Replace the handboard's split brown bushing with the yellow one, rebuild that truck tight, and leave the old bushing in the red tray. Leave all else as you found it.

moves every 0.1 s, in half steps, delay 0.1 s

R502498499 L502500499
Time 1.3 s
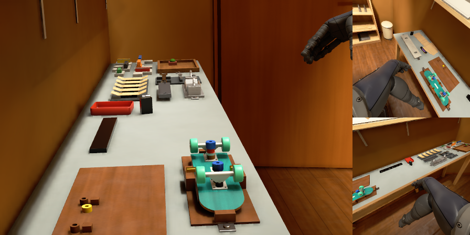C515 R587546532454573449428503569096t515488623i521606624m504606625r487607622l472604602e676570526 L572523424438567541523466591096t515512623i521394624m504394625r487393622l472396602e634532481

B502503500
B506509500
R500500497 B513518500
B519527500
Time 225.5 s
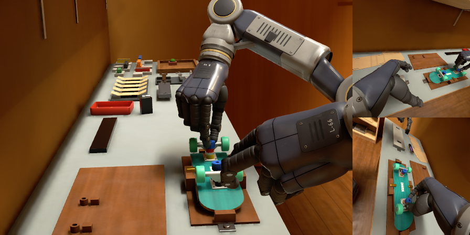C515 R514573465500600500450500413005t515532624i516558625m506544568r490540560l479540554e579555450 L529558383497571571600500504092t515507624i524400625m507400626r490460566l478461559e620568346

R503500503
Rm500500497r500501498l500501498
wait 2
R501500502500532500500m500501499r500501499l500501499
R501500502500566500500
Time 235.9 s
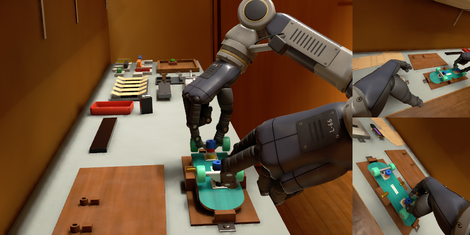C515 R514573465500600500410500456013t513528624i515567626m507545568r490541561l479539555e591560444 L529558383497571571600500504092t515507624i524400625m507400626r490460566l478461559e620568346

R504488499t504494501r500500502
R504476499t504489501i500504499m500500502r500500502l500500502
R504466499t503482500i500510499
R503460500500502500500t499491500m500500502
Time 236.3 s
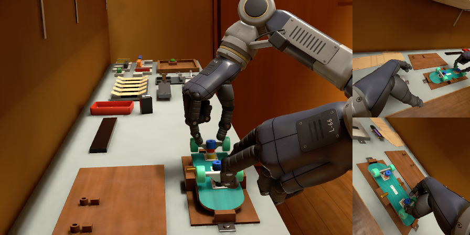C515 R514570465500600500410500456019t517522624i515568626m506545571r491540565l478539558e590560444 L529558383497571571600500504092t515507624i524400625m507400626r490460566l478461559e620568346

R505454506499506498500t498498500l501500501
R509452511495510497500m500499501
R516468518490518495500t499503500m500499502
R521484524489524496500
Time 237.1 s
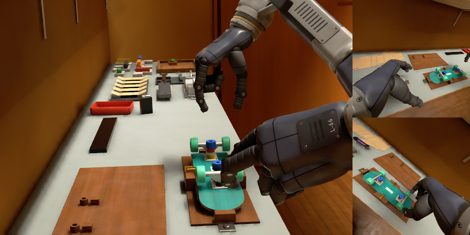C515 R520558471502599487402500480030t515516624i515578625m506544574r490540566l479539560e583556443 L529558383497571571600500504092t515507624i524400625m507400626r490460566l478461559e620568346

R529490530485532497500
R530490532486532499500
R530490532484530500500
R529490530483530502500
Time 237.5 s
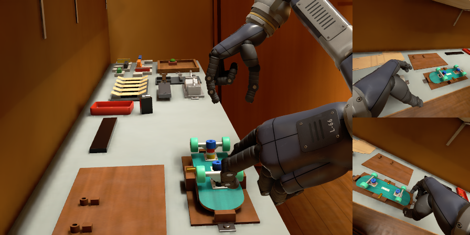C515 R526556478499597475400500505030t515516624i515578625m506544574r490540566l479539560e583555442 L529558383497571571600500504092t515507624i524400625m507400626r490460566l478461559e620568347

R531490529484530503500
R529492528487530503500
R525492523489526502500
R521494519490520504500
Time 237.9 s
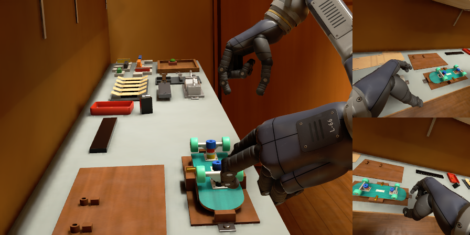C515 R532554484489593465404499528030t515516624i515578625m506544574r490540566l479539560e583555442 L529558383497571571600500504092t515507624i524400625m507400626r490460566l478461559e620568347

R515496514494514502500e496494495
R509498508497508500500
R505498503
hold
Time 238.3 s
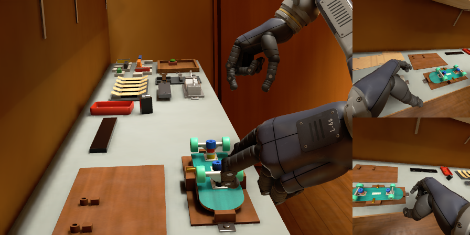C515 R535553487484591461408500539030t515516624i515578625m506544574r490540566l479539560e582555441 L529558383497571571600500504092t515507624i524400625m507400626r490460566l478461559e620568347

hold
hold
R501500502498500501500
hold
hold
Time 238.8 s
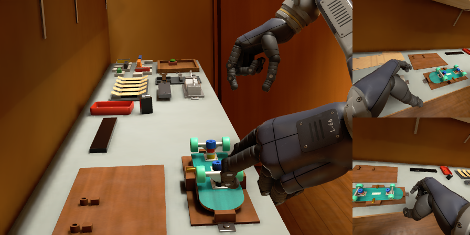C515 R535553487483590461408500539030t515516624i515578625m506544574r490540566l479539560e582555442 L529558383497571571600500504092t515507624i524400625m507400626r490460566l478461559e620568346

hold
hold
hold
hold
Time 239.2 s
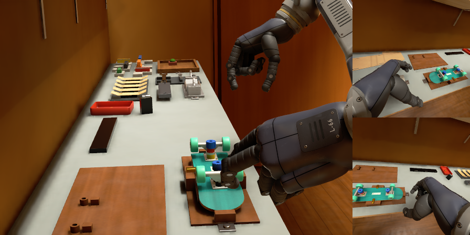C515 R535553487483590461408500539030t515516624i515578625m506544574r490540566l479539560e582555442 L529558383497571571600500504092t515507624i524400625m507400626r490460566l478461559e620568346

hold
hold
hold
hold
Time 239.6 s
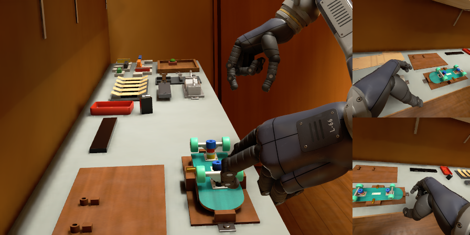C515 R535553487483590461408500539030t515516624i515578625m506544574r490540566l479539560e582555442 L529558383497571571600500504092t515507624i524400625m507400626r490460566l478461559e620568346

done
